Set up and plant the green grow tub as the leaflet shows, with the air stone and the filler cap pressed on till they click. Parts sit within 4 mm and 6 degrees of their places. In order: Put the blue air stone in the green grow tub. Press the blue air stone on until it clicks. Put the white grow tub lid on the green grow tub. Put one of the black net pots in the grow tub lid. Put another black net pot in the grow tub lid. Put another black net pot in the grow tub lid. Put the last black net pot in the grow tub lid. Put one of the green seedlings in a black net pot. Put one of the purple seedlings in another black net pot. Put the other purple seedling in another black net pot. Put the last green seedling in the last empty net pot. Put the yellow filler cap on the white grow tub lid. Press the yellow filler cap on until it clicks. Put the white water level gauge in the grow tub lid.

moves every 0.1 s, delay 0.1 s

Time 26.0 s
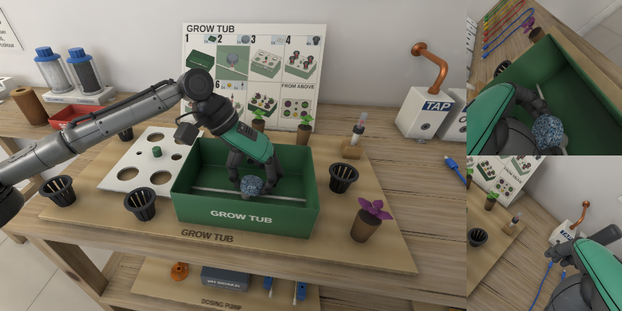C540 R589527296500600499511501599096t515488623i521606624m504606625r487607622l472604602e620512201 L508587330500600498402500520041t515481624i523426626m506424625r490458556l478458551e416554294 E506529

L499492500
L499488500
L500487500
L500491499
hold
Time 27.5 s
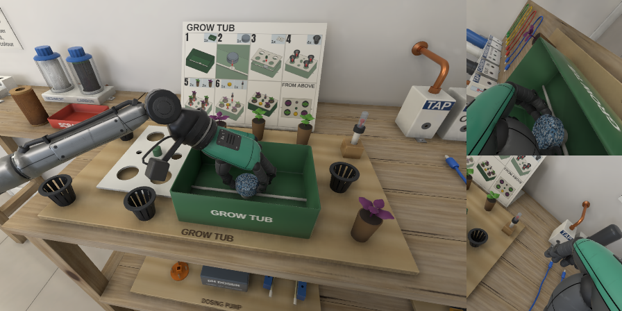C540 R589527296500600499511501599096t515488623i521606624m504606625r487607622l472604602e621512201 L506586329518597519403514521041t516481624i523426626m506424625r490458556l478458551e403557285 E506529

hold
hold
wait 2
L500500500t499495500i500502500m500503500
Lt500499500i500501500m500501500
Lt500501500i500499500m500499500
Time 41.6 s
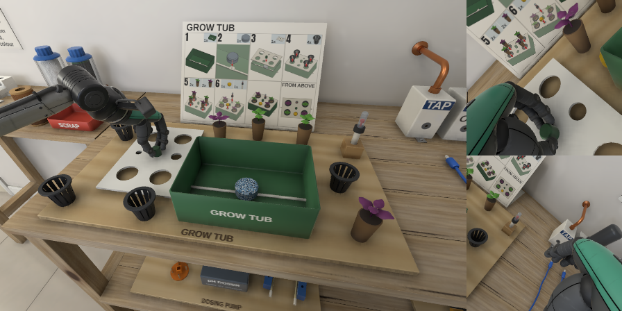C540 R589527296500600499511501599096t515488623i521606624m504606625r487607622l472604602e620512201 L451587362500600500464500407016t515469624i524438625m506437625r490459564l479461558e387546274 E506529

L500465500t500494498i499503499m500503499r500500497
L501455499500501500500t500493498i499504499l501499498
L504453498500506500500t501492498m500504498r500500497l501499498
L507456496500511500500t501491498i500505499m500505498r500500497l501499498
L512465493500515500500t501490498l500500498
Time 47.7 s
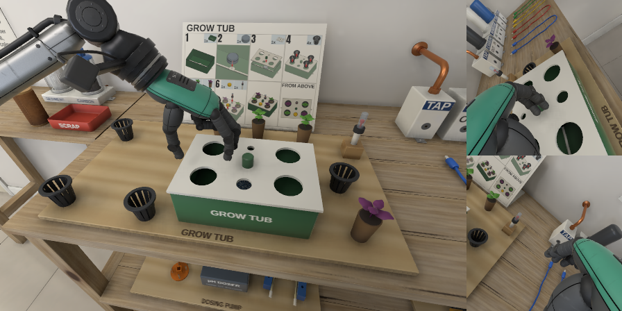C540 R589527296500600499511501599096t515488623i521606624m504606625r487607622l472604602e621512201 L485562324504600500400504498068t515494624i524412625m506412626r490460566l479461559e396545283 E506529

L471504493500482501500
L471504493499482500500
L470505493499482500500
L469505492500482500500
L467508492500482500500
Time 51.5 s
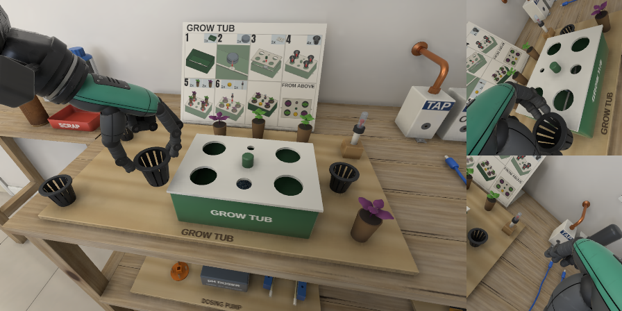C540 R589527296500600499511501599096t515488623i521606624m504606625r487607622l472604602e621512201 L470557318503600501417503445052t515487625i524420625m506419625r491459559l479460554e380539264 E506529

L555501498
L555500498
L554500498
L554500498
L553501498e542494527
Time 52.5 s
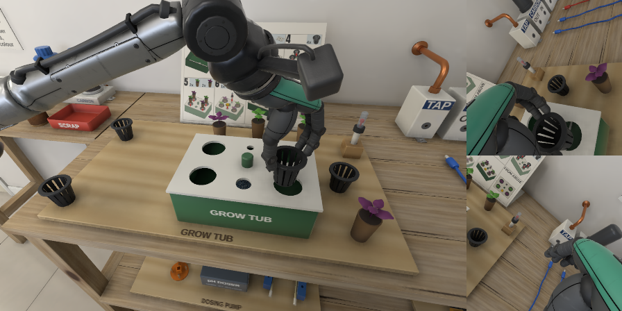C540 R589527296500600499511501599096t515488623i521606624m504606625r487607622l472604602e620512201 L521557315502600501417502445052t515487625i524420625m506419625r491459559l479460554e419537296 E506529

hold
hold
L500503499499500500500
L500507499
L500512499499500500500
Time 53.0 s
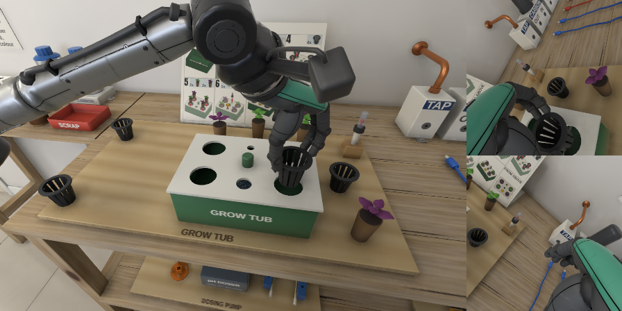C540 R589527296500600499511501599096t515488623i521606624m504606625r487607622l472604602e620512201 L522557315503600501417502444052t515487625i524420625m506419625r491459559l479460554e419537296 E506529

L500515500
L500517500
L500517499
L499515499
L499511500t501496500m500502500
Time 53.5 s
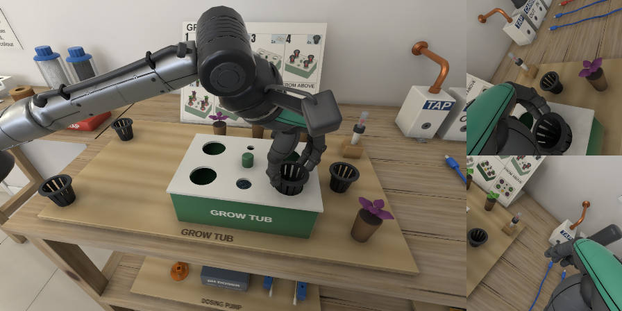C540 R589527296500600499511501599096t515488623i521606624m504606625r487607622l472604602e620512201 L522565315502600500417502445052t515487625i524420625m506419625r491459559l479460554e418541296 E506529

L500507500t500499500i500501500m500501500
L500504500t500501500i500499500m500499500
Lt500501500i500498500
Lt500502500i500498500m500498500
Lt500502500i500497500m500497500
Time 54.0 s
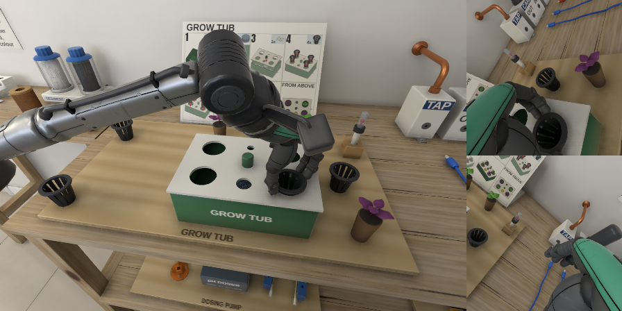C540 R589527296500600499511501599096t515488623i521606624m504606625r487607622l472604602e620512201 L522569315503600500417502444055t515488625i524419626m506418626r491459559l479460554e418543296 E506529

Lt500505500i500494500m500494500r500500501l500500501
Lt500506500i500494500r500501503
Lr500501504l500501502
Lr499500504
Lr499500503l500500502
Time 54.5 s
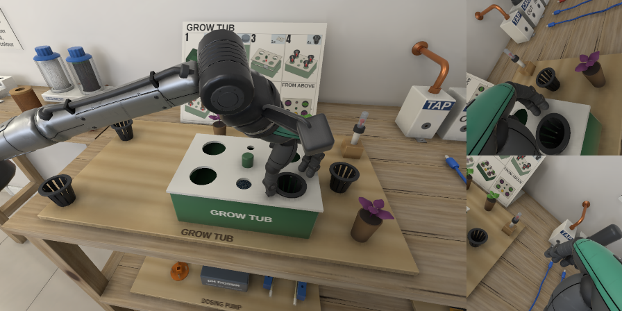C540 R589527296500600499511501599096t515488623i521606624m504606625r487607622l472604602e620512201 L522569315503600500417502444067t515494625i524412626m506412626r491460562l479460555e418543296 E506529

L499498500l500500502
L496491500r500500502
L490484501l500500502e492490497
L477481502
L463482504
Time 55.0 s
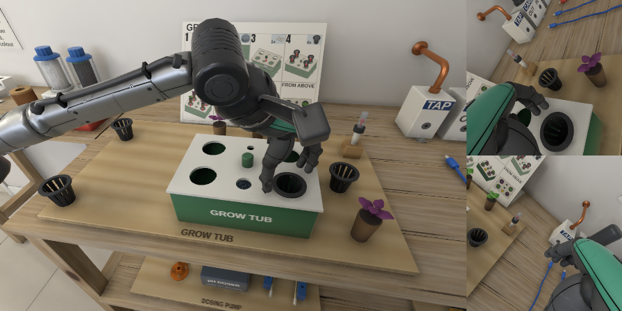C540 R589527296500600499511501599096t515488623i521606624m504606625r487607622l472604602e620512201 L521567315503600500417502444068t515495625i524412626m506412626r490460566l478461558e416541295 E506529

L453489505l501500501
L449495506
L448499506
L448501505
L448502505500500501500
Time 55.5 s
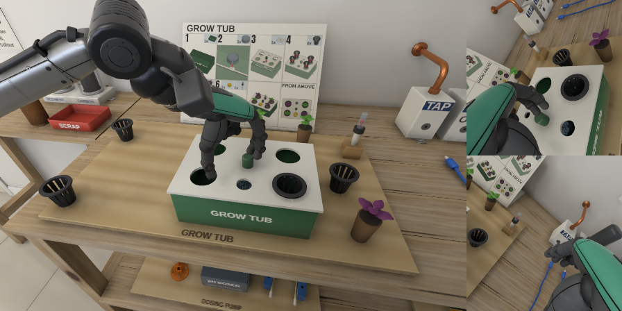C540 R589527296500600499511501599096t515488623i521606624m504606625r487607622l472604602e621512201 L497561319503600500417503444068t515495625i524412626m506412626r490460566l479460559e397541284 E506529

L448503505e467497463
L448503506e469496461
L448503506500500500500e474496461
L448503506e479494462
L448502506e482494463
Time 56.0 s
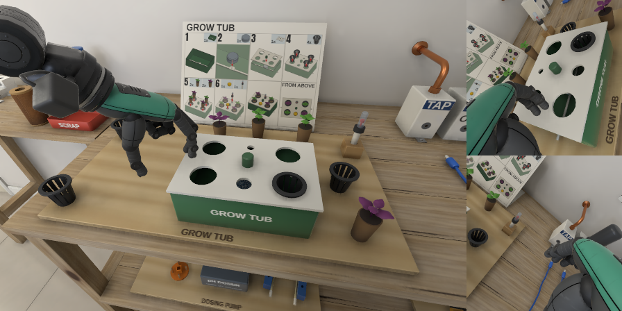C540 R589527296500600499511501599096t515488623i521606624m504606625r487607622l472604602e621512201 L469562322503600501417503444068t515495625i524412626m506412626r490460566l479460559e380540264 E506529

L448503506
L448504505500500501500
L448503506
L448503506
L448504506
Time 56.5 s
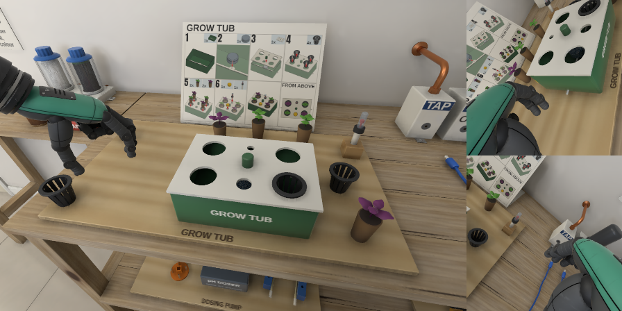C540 R589527296500600499511501599096t515488623i521606624m504606625r487607622l472604602e621512201 L443564325503600502417503444068t515495625i524412626m506412626r490460566l479460559e372537246 E506529

L449505505
L451507505
L456510505
L467512504
L480512502
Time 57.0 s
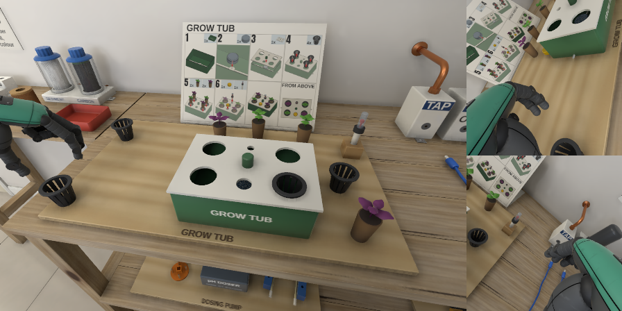C540 R589527296500600499511501599096t515488623i521606624m504606625r487607622l472604602e621512201 L414568329503600502417503444068t515495625i524412626m506412626r490460566l479460559e371534237 E506529

L491507501
L498502500
hold
hold
hold
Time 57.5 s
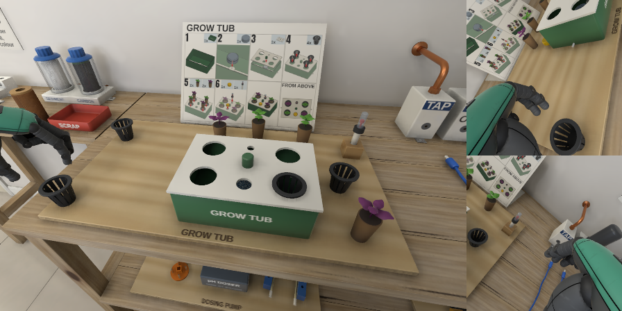C540 R589527296500600499511501599096t515488623i521606624m504606625r487607622l472604602e620512201 L409571329503600501417503444068t515495625i524412626m506412626r490460566l479460559e370534236 E506529

hold
hold
hold
L500499501
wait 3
L501507497501500500500
L502515496
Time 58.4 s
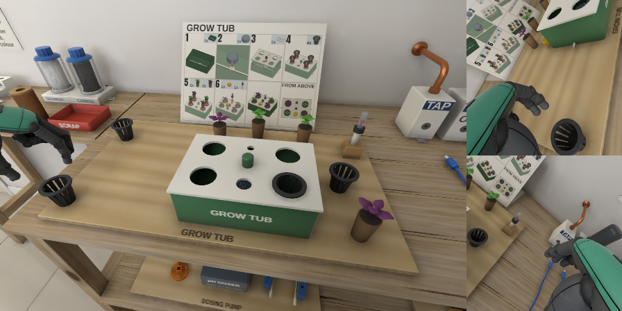C540 R589527296500600499511501599096t515488623i521606624m504606625r487607622l472604602e621512201 L409571330502600501417503444068t515495625i524412626m506412626r490460566l479460559e371534237 E506529

L502520497
L501521499500500499500t500499500i500502500m500503500
L500518500t500497500i500504500m500505500
L500514500i500504500m500505500
L500508499t500497500i500505500m500505500
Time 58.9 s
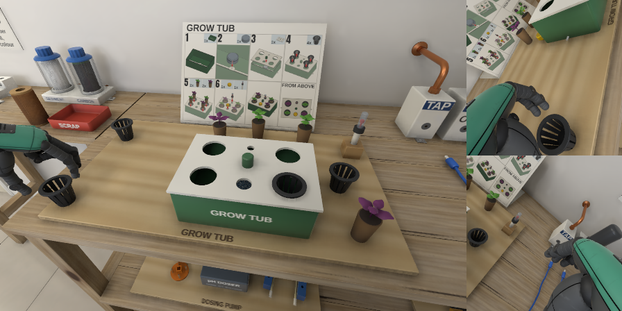C540 R589527296500600499511501599096t515488623i521606624m504606625r487607622l472604602e621512201 L410580329503600502417504444065t515494625i524413626m506415626r490460566l479460559e370534234 E506529

Lt500497500i500505500m500505500
Lt500497500i500505500m500505500
Lt500497500i500505500m500506500
Lt500496500i500505500m500506500
Lt500501500i500505500m500500499
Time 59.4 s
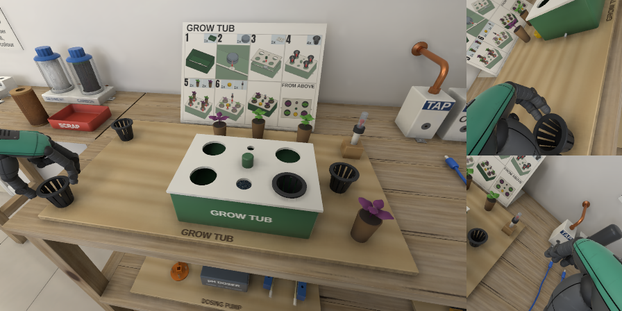C540 R589527296500600499511501599096t515488623i521606624m504606625r487607622l472604602e620512201 L410583329503600502417504444054t515491625i524421626m506422626r490460566l479460559e370534234 E506529

Li500505500
Lt500496500i500501500m500503499r500500499
L501498500t500492500i499501500m500505500r500500497l500500498
L503492500
L507483500r500500497l500500497
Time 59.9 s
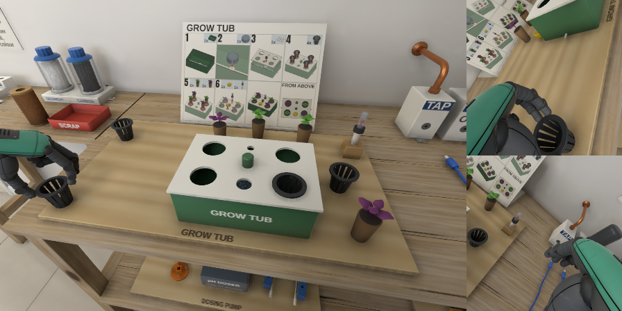C540 R589527296500600499511501599096t515488623i521606624m504606625r487607622l472604602e621512201 L410582329503600502417504444052t515491625i524424626m506424625r490460565l479460558e370534234 E506529

L518476499i500502499r500500497
L530474497r500500497l500500498
L540475497l500500498
L545478497
L548481497r500499498l500499498
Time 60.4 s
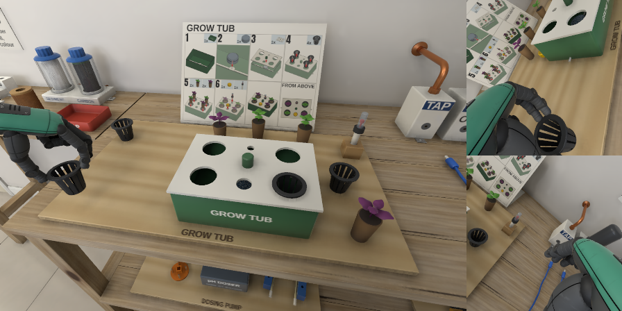C540 R589527296500600499511501599096t515488623i521606624m504606625r487607622l472604602e621512201 L424570327503600502417504444052t515491625i524424625m506424626r490460561l479460555e371534237 E506529

L550484496
L550485496
L550485496e508505530
L550486496501500499500
L551486496
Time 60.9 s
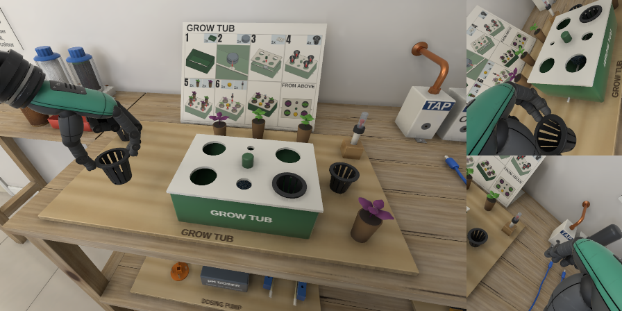C540 R589527296500600499511501599096t515488623i521606624m504606625r487607622l472604602e621512201 L448562325503600502417504444052t515491625i524424625m506424626r490459559l478459553e374538251 E506529

L551488496
L551488496
L549491497
L545494497e524497533
L534500497
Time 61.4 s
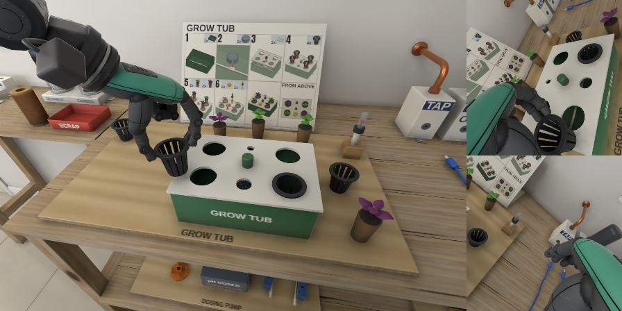C540 R589527296500600499511501599096t515488623i521606624m504606625r487607622l472604602e620512201 L478556323503600502417504444052t515491625i524424625m506424626r490459559l478459553e384540271 E506529

L522505497
L510505498
hold
hold
hold
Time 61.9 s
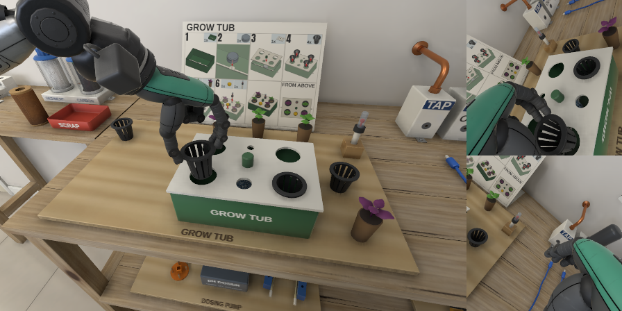C540 R589527296500600499511501599096t515488623i521606624m504606625r487607622l472604602e620512201 L486557322504600503417504444052t515491625i524424625m506424626r490459559l478459553e390540277 E506529

L501502501502500502500
L502504502504500504500
L502504502505500504500
L502505501504500504500
L501510500
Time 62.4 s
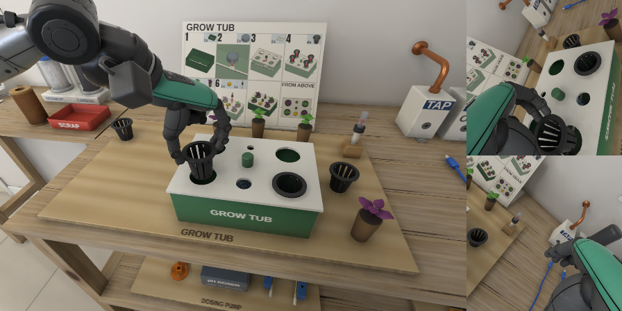C540 R589527296500600499511501599096t515488623i521606624m504606625r487607622l472604602e620512201 L486558323499600508417504445052t515491625i524424625m506424626r490459559l478459553e391540278 E506529

L500514500
L500516500
L500516500
L500514499
L500511499t500495500i500501500r500499500
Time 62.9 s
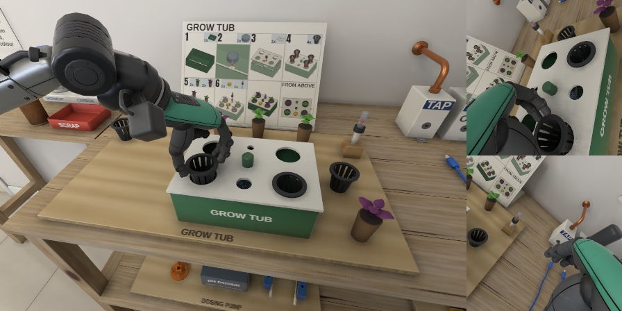C540 R589527296500600499511501599096t515488623i521606624m504606625r487607622l472604602e620512201 L486566323497600509417503445052t515491625i524424625m506424626r490459559l478459553e390542278 E506529

L500507500t500498500m500501500r500499500
L500504500t500501500i500499500m500499500r500501500
Lt500501500i500499500m500498500r500501500
L500500500t500502500i500498500m500498500
Lt500503500i500497500m500498500
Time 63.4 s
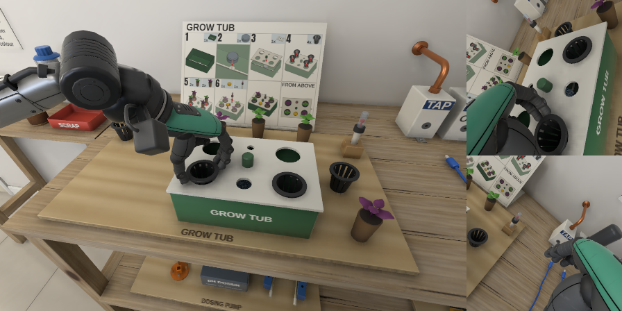C540 R589527296500600499511501599096t515488623i521606624m504606625r487607622l472604602e620512201 L486569323497600509417503444055t515492625i524423625m506422626r490459559l478459553e390543277 E506529

Lt500506500i500492500m500493500r500500501l500500501
Lt500504500i500491500m500490500r500500502l500501503
Lt500501499i500493500l500501504
Lt500498499m500496499r500500502l501501504
Lt500498500r500500502l501501503
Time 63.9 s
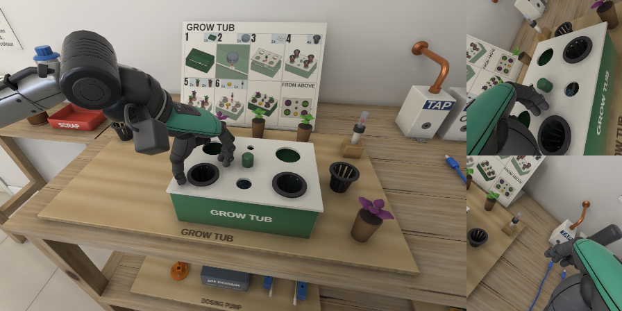C540 R589527296500600499511501599096t515488623i521606624m504606625r487607622l472604602e620512201 L486569323497600509417503444069t515497625i524413625m506413626r490459561l478460556e390543277 E506529

L499499500r500500502l500500502
L495494504500499500500r500500502l500500501
L490489509500497500500r500500502l500500501
L480489519500494499500r500500502
L471494527500492499500r500500502
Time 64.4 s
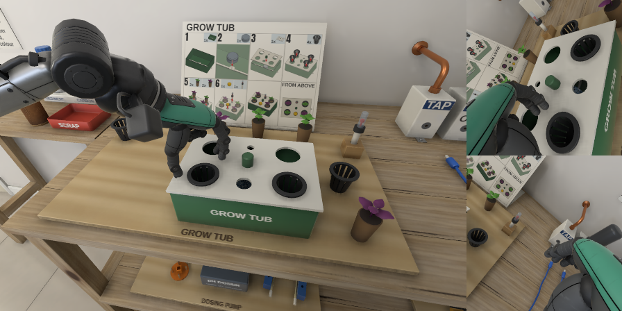C540 R589527296500600499511501599096t515488623i521606624m504606625r487607622l472604602e620512201 L483566326497600509419503442068t515495625i524412625m506412625r490460564l478461559e389543277 E506529

L465499533500490499500
L464502535500488499500e492497490
L464503535499487499500
L463503535499486499500
L463504534500486499500
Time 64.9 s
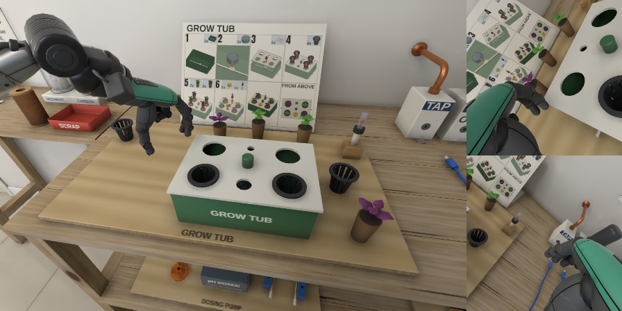C540 R589527296500600499511501599096t515488623i521606624m504606625r487607622l472604602e621512201 L467566342498600507431504428068t515495625i524412625m506412625r490460566l478461560e386542272 E506529

L463503535500486499500
L464503535500485498500
L464503535500485498500
L464503534500485499500
L464503534500486499500
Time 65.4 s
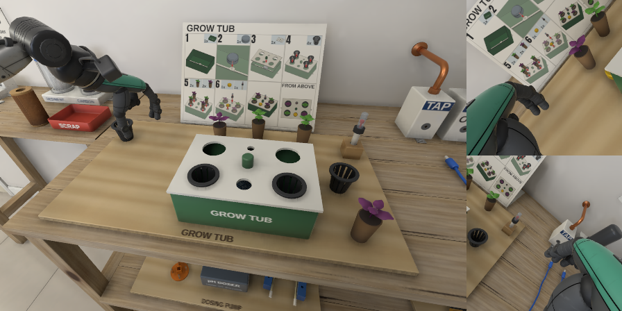C540 R589527296500600499511501599096t515488623i521606624m504606625r487607622l472604602e621512201 L446569363500600505455504411068t515495625i524412625m506412625r490460566l478461560e386543272 E506529

L464503535500487499500e507496509
L464504535500488499500e510497512
L465503533500489500500e512499513
L468503530500491500500e513499514
L476502524500493500500
